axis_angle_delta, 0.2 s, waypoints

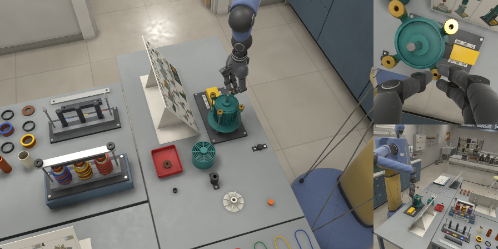R 583 -393 200, 0 0 -100, 23 -97 0, 5, tips 0 -16 177, 15 11 178, -15 11 178. Base. Camera 1033 484 1357, -15 -54 -83, -96 27 0

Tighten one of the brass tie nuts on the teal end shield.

position: 0.0 0.0 -0.1; rotation: 0.01 0.00 -1.00 12.8; gripper: 0.2; thumb: 0.0 0.2 -0.1; index: 0.0 -0.4 0.0; middle: 0.0 -0.4 0.0
base: 0.0 0.0 0.0
